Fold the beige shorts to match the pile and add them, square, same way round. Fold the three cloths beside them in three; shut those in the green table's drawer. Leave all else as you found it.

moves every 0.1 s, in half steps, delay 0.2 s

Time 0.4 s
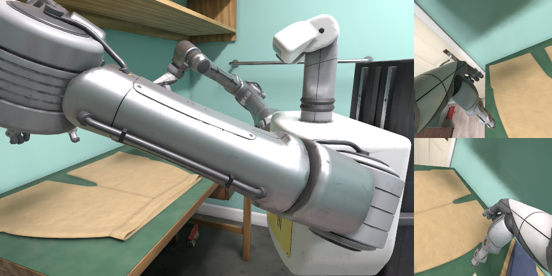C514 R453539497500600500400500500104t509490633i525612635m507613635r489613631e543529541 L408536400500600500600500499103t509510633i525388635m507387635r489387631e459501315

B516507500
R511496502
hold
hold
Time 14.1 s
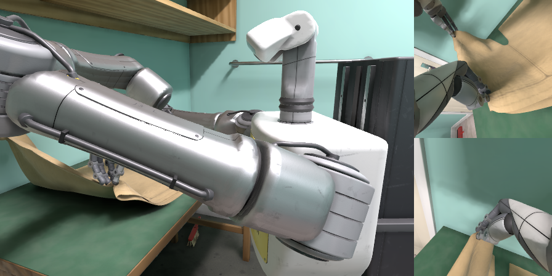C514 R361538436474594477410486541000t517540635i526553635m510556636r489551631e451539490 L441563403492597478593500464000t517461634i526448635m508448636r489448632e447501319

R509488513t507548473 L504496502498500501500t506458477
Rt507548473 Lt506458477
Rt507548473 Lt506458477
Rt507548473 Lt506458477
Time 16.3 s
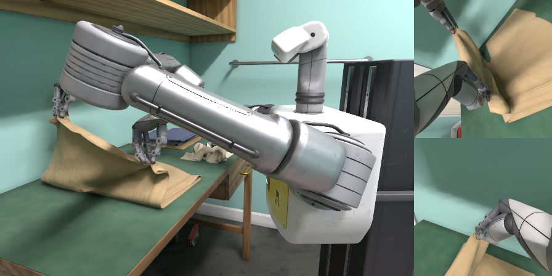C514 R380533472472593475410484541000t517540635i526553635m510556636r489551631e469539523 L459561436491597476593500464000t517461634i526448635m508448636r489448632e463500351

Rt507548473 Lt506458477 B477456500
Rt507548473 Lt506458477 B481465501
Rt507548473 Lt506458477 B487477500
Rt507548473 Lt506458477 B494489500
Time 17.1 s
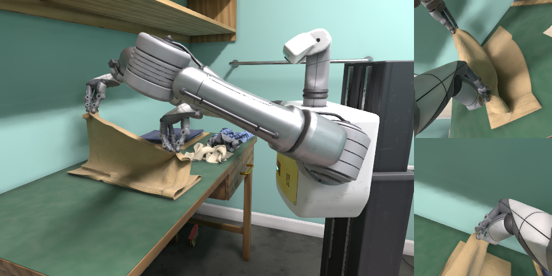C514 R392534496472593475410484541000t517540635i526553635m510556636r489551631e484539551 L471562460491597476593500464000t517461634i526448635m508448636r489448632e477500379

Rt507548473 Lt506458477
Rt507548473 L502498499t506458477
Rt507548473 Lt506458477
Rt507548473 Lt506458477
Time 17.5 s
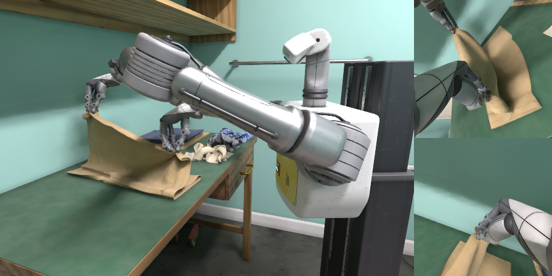C514 R393534497472593475410484541000t517540635i526553635m510556636r489551631e484539552 L471562460491597476593500464000t517461634i526448635m508448636r489448632e477499380

Rt507548473 Lt506458477
Rt507548473 Lt506458477
Rt507548473 Lt506458477
Rt507548473 Lt506458477
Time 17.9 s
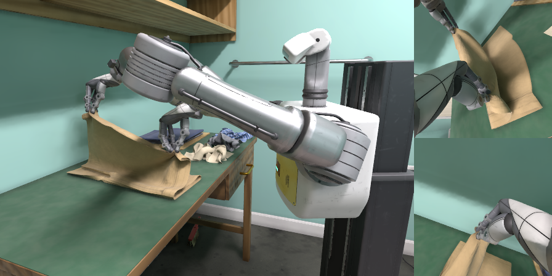C514 R393534496472593475410484541000t517540635i526553635m510556636r489551631e484539552 L471562460491597476593500464000t517461634i526448635m508448636r489448632e477500380

Rt507548473 Lt506458477
Rt507548473 Lt506458477
Rt507548473 Lt506458477
Rt507548473 Lt506458477
Rt507548473 Lt506458477
Rt507548473 Lt506458477
Rt507548473 Lt506458477
Rt507548473 Lt506458477
R503498498t507548473 Lt506458477
Rt507548473e499500498 L502500499t506458477e496500501
Rt507548473e500496500 Lt506458477e494496502
R502498499t507548473e501492502 Lt506458477e492492503
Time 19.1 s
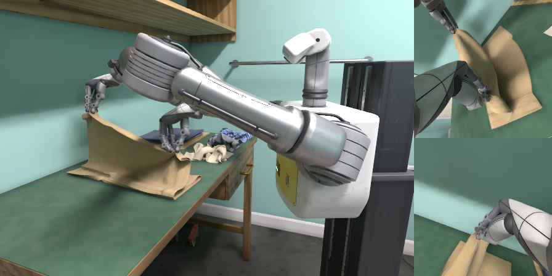C514 R393534496472593475410484541000t517540635i526553635m510556636r489551631e484539552 L471562460491597476593500464000t517461634i526448635m508448636r489448632e477500380

Rt507548473e502492503 L503500498t506458477e492492503
Rt507548473e502488503 Lt506458477e491488504
Rt507548473e503488505 Lt506458477e489486505
Rt507548473e503484505 Lt506458477e489484505
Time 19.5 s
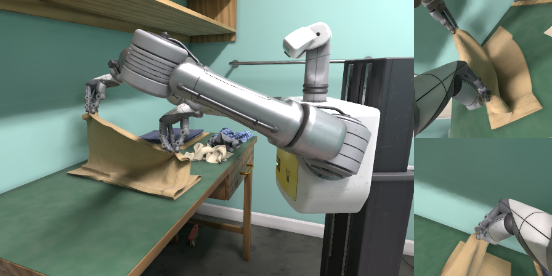C514 R393534496472593475410484541000t517540635i526553635m510556636r489551631e485538553 L471562460491597476593500464000t517461634i526448635m508448636r489448632e476497380

Rt507548473e503486505 L503500498t506458477e489486505
Rt507548473e503486505 Lt506458477e489486505
R502498496t507548473e505484504 Lt506458477e489486505
Rt507548473e505484504 Lt506458477e490484507
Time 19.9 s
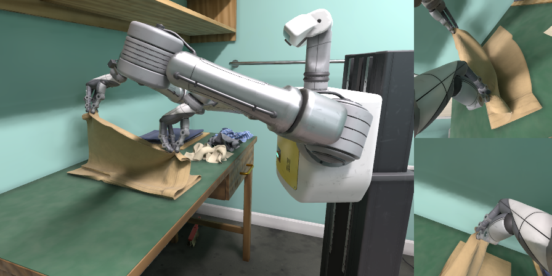C514 R393534496472593475410484541000t517540635i526553635m510556636r489551631e486535554 L471562460491597476593500464000t517461634i526448635m508448636r489448632e475494382

Rt507548473e505484504 Lt506458477e490484507
Rt507548473e505482504 Lt506458477e490484507
Rt507548473e504484502 Lt506458477e491488504
R502496499t507548473e503488500 L503498498t506458477e492490503
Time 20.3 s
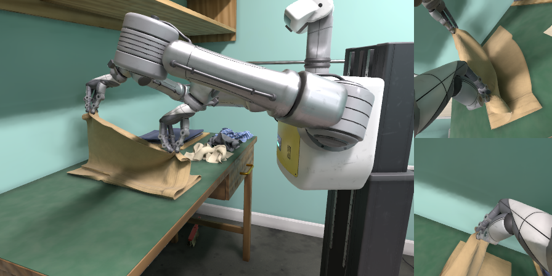C514 R393534496472593475410484541000t517540635i526553635m510556636r489551631e487531556 L471562460491597476593500464000t517461634i526448635m508448636r489448632e473490383

Rt507548473e502492499 Lt506458477e494492502
Rt507548473 Lt506458477
Rt507548473e499494498 L500496497t506458477e497498500
Rt507548473 Lt506458477
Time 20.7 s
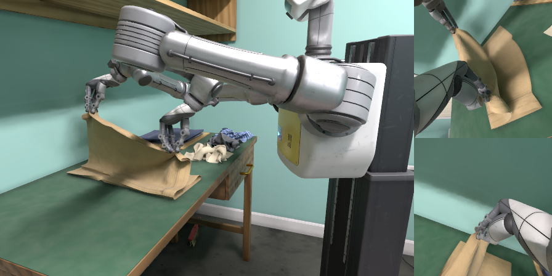C514 R393534496472593475410484541000t517540635i526553635m510556636r489551631e488528556 L471562460491597476593500464000t517461634i526448635m508448636r489448632e471487385

Rt507548473 Lt506458477
Rt507548473 Lt506458477
Rt507548473 Lt506458477
Rt507548473 Lt506458477
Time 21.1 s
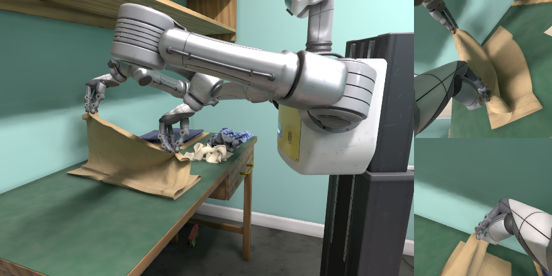C514 R393534496472593475410484541000t517540635i526553635m510556636r489551631e489527557 L471562460491597476593500464000t517461634i526448635m508448636r489448632e471486385

Rt507548473 Lt506458477
Rt507548473 L503498498t506458477
R504500502496500501500t507548473 L504500499498500501500t506458477
R506506508490498502500t507548473 L504502502494502502500t506458477
R510512518482498505500t507548473 L503506505488504504500t506458477
R512516524476496507500t507548473 L505508507485504506500t506458477
R511520526473496507500t507548473 L505508507485504506500t506458477
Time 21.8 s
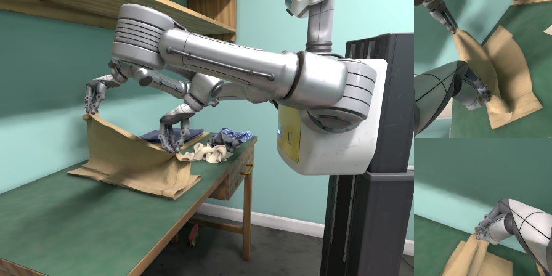C514 R393535497472592472410485541000t517540635i526553635m510556636r489551631e490528558 L471562460490596474593500464000t517461634i526448635m508448636r489448632e471486386

R510520525473496507500t507548473 L505508507485504506500t506458477
R510520525473496507500t507548473 L505510504485504506500t506458477
R512520524471496508500t507548473 L505510504485504506500t506458477
R512520524471496508500t507548473 L505510507485504506500t506458477
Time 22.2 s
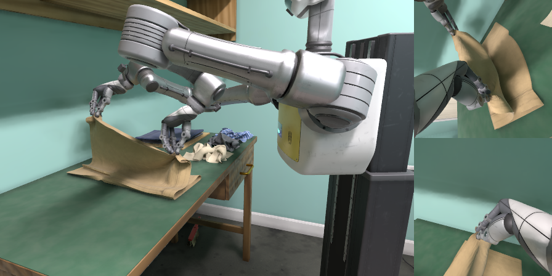C514 R394539501469584455409488541000t517540635i526553635m510556636r489551631e498536565 L471564462486592464592499461000t517461634i526448635m508448636r489448632e472485394

R512520524471496508500t507548473 L505510507483504507500t506458477
R510522525473496507500t507548473 L505510507483504504500t506458477
R510522525473496507500t507548473 L503510505483504504500t506458477
R509522523473498507500t507548473 L503510505485504506500t506458477
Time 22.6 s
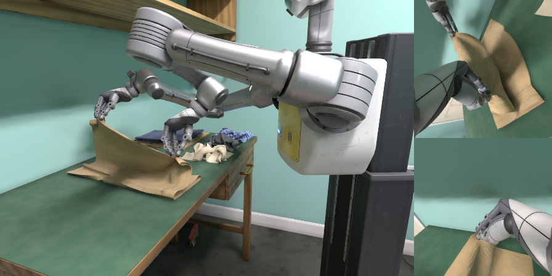C514 R396543506467571438409492540000t517540635i526553635m510556636r489551631e507544570 L471566463481587454591498459000t517461634i526448635m508448636r489448632e474485402

R511522522473498507500t507548473 L505510504485504506500t506458477
R512522524473496507500t507548473 L506510505485504506500t506458477
R512522524471496508500t507548473e534524510 L503510505485504506500t506458477
R511520522473496507500t507548473e530520508 L503510505485504506500t506458477
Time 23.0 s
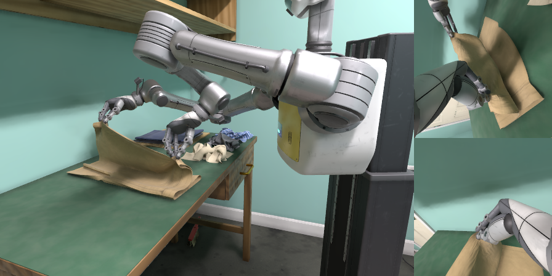C514 R398547511466557425408496539000t517540635i526553635m510556636r489551631e515551573 L472569464477581445590496456000t517461634i526448635m508448636r489448632e476486409

R508518519476498504500t507548473 L503508505486504505500t506458477
R506514513481498504500t507548473m496486493 L504506502489504505500t506458477
R506510508488500504500t507548473 L503504500492502503500t506458477e512498524
R505502504492500503500t507548473 Lt506458477
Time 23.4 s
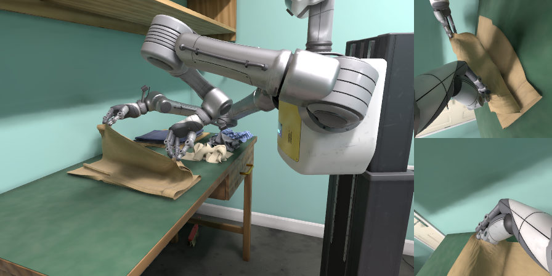C514 R399551515466540415407499537000t517540635i526553635m509556635r489551631e522556575 L472571465472573438589494454000t517461634i526448635m508448636r489448632e478487416

R503500500t507548473 Lt506458477
R502498499t507548473 Lt506458477
Rt507548473 Lt506458477
Rt507548473 Lt506458477
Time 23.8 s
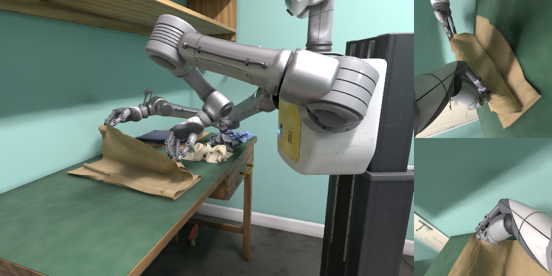C514 R400553517465534412407500537000t517540635i526553635m509556636r489551631e524558575 L472571465471571435588494454000t517461634i526448635m508448636r489448632e479486419

Rt507548473 Lt506458477
R503496498t507548473 Lt506458477
R504494495t507548473 Lt506458477
Rt507548473 L502496499t506458477
Rt507548473 Lt506458477
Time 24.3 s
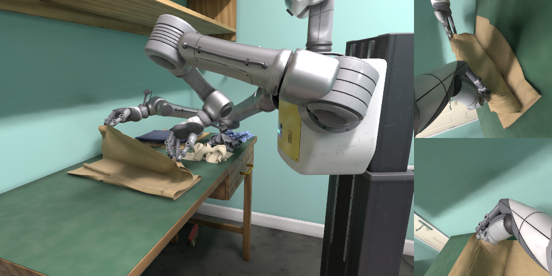C514 R400553517465534413407500537000t517540635i526553635m509556636r489551631e524558575 L472571465471571435588494454000t517461634i526448635m508448636r489448632e479486419

Rt507548473 Lt506458477
Rt507548473 Lt506458477
Rt507548473 Lt506458477
Rt507548473 Lt506458477
Rt507548473 Lt506458477
Rt507548473 Lt506458477
R500486493t507548473 L501490494t506458477
R497472485t507548473 L500480490t506458477
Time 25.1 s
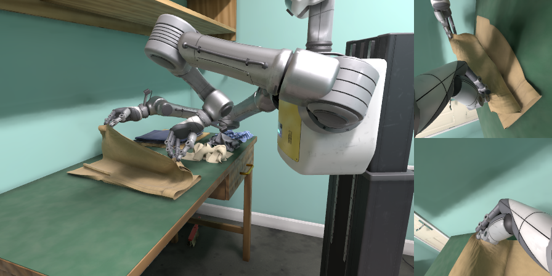C514 R400553517466534413407500537000t517540635i526553635m509556636r489551631e524558575 L472571465471571435588494454000t517461634i526448635m508448636r489448632e479486419

R493454476t507548473 L497470485t506458477
R488444469t507548473 L495462482t506458477
R485438464t507548473 L492458479t506458477
R485440462t507548473 L494458477t506458477
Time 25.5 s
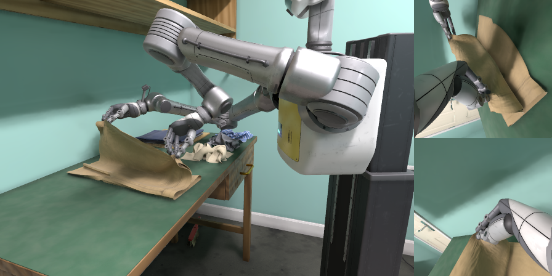C514 R398546513466534412407500537000t517540635i526553635m509556636r489551631e522557574 L471567463471571436588494454000t517461634i526448635m508448636r489448632e479483417

R486442459t507548473 L492460474t506458477
R483444458t507548473 L490464473498500501500t506458477e506462474
R481448455t507548473 L488464469t506458477e514450475
R481450452t507548473 L487464468t506458477e512456472
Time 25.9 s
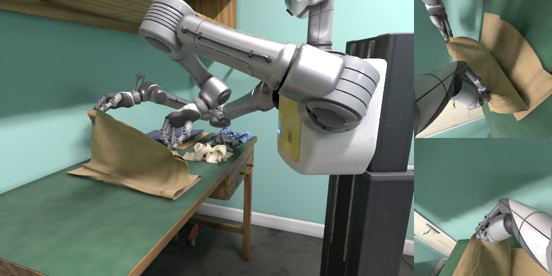C514 R395535506466534412407500537000t517540635i526553635m509556636r489551631e514554571 L469559459471571436588494453000t517461634i526448635m508448636r489448632e479477411

R480456448t507548473 L487468465t506458477e504468461
R476460446t507548473 L485472462t506458477
R476468441t507548473 L483476458t506458477
R476474441t507548473 L482480457t506458477
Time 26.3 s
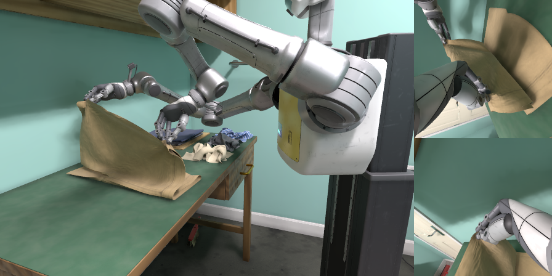C514 R390526496466534412407500536000t517540635i526553635m509556636r489551631e505551565 L466552452471570435588494453000t517461634i526448635m508448636r489448632e481468404

R473480438503500500500t507548473e454482459 L481484455503496498500t506458477
R472484436506500498500t507548473e454480456 L481486452506494498500t506458477
R473486434508500497500t507548473 L479488449509494499500t506458477
R474490435508500497500t507548473 L479490449507494500500t506458477
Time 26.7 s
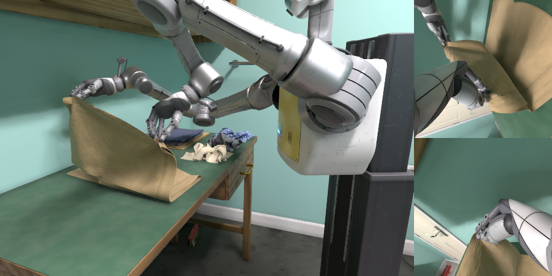C514 R385521484466535413407500536000t517540635i526553635m509556636r489551631e495549557 L462549444472572436589494455000t517461634i526448635m508448636r489448632e481464394

R476490441506500498500t507548473 L479492453506494498500t506458477
R479494449506502498500t507548473 L484494460506496498500t506458477
R484496460504502499500t507548473 L487496468504496499500t506458477
R490496468t507548473 L492496474503498500500t506458477
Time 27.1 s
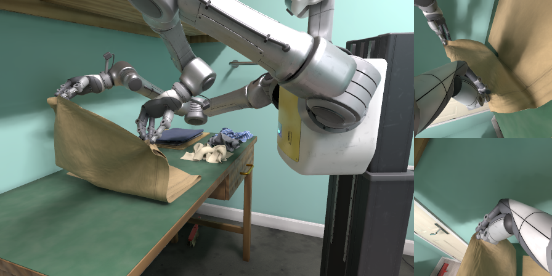C514 R379520472467540415407500536000t517540635i526553635m509556636r489551631e487545547 L457548434475575439591495458000t517461634i526448635m508448636r489448632e481463382

R496496483t507548473 L497498485t506458477
R500496493t507548473 Lt506458477
R502498499502500499500t507548473 Lt506458477
Rt507548473 Lt506458477
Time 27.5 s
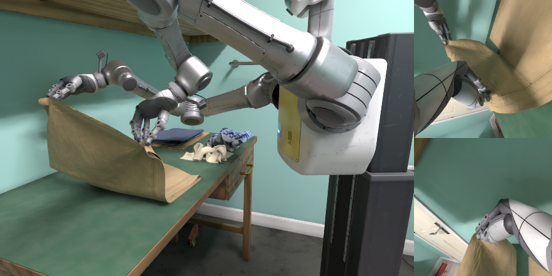C514 R377520466467542415407500536000t517540635i526553635m509556636r489551631e483544542 L456547430476576440591496459000t517461634i526448635m508448636r489448632e481463375

Rt507548473 Lt506458477
Rt507548473 Lt506458477
R506498501t507548473 Lt506458477
R509502509497500502500t507548473 L507500507498502501500t506458477
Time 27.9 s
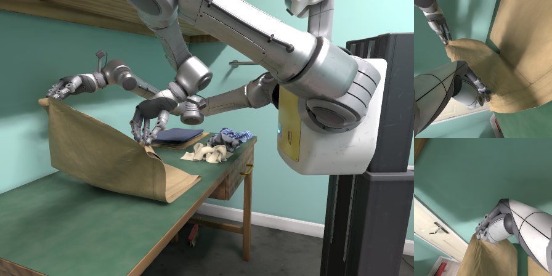C514 R377520467467543416407500536000t517540635i526553635m509556636r489551631e483544541 L456547430476576440591496459000t517461634i526448635m508448636r489448632e481463375

R512508521495500503500t507548473 L513504518496504501500t506458477
R517514532491500504500t507548473 L518508529491506501500t506458477
R522518538489500505500t507548473 L519510533490508502500t506458477
R523524540491500504500t507548473 L519514533490506502500t506458477
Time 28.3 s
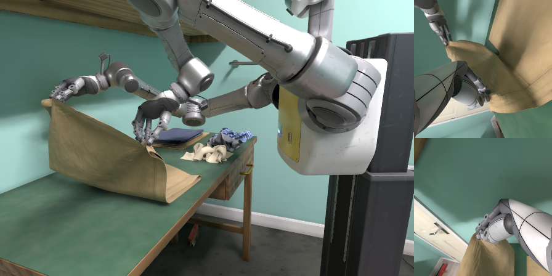C514 R378521469467540415407500536000t517540635i526553635m509556636r489551631e485546543 L457548432475575439590495457000t517461634i526448635m508448636r489448632e481463378

R522524538494500502500t507548473 L518514529494504502500t506458477
R521526537496500501500t507548473 L517516525t506458477
R521528537t507548473e530512533 L516516523500502500500t506458477
R521530537t507548473 L514518524t506458477
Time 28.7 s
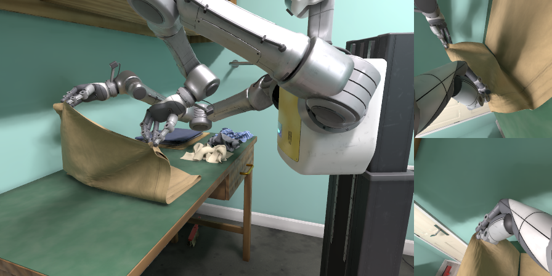C514 R382526478466534413407500537000t517540635i526553635m509556636r489551631e491552549 L460551439471571435589494454000t517461634i526448635m508448636r489448632e480465389

R521530537t507548473 L516516526t506458477
R520530535498500501500t507548473 L514516524t506458477
R519532533t507548473 L515518521t506458477
R519532531t507548473 L512520521t506458477
